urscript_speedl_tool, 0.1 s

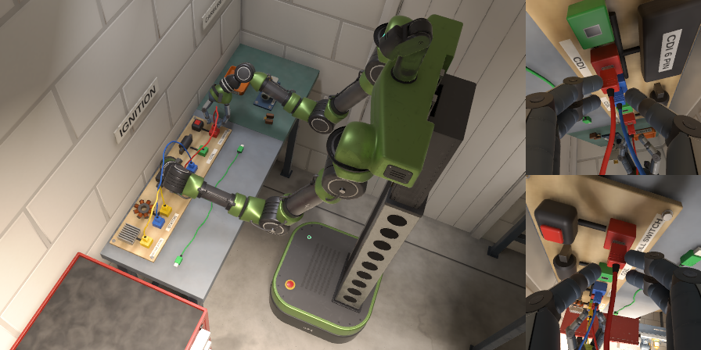R -99 1548 1259, -20 86 -46, 98 18 -9, 24, tips 0 -21 145, 12 20 147, -12 20 147. L -203 1547 1015, 20 87 46, -74 -17 65, 23, tips 0 20 145, 12 -19 146, -12 -20 147. Base. Camera 1631, 5 84 55, 100 -6 0

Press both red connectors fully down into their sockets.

speedl(in_tool([0.001, -0.002, 0.019, -0.04, -0.01, -0.07]), a=5) # right
rq_move(227) # right
set_thumb([0.000, 0.000, 0.000]) # right
set_index([0.000, 0.000, 0.000]) # right
set_middle([0.000, 0.000, 0.000]) # right
speedl(in_tool([0.005, -0.002, 0.009, 0.00, 0.00, 0.00]), a=5) # left
rq_move(226) # left
set_thumb([0.000, 0.000, 0.000]) # left
set_index([0.000, 0.000, 0.000]) # left
set_middle([0.000, 0.000, 0.000]) # left
set_base([0.000, 0.000, 0.00])
